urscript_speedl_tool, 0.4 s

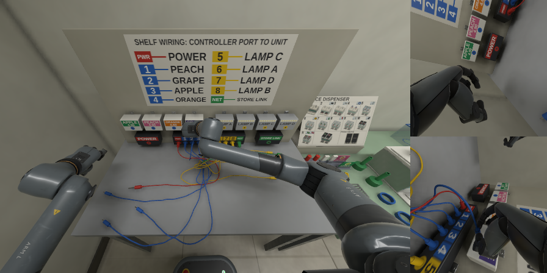R -55 458 502, 13 64 76, -99 8 10, 1, tips 17 33 107, 25 56 109, 6 45 63, -14 43 56. L -449 460 315, -52 81 27, -23 18 -96, 16, tips 18 -24 108, 26 -69 109, 6 -44 75, -13 -41 67. Base. Camera 622, 0 70 71, 100 0 0

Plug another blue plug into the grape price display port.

speedl(in_tool([-0.012, 0.003, 0.016, 0.00, 0.00, 0.00]), a=5) # right
rq_move(254) # right
set_thumb([0.000, 0.000, 0.000]) # right
set_index([0.000, 0.000, 0.000]) # right
set_middle([0.000, 0.000, 0.000]) # right
set_ring([0.000, 0.000, 0.000]) # right
speedl(in_tool([0.000, 0.000, 0.000, 0.00, 0.00, 0.00]), a=5) # left
rq_move(212) # left
set_thumb([0.000, 0.000, 0.000]) # left
set_index([0.000, 0.000, 0.000]) # left
set_middle([0.000, 0.000, 0.000]) # left
set_ring([0.000, 0.000, 0.000]) # left
set_base([0.000, 0.000, 0.000])
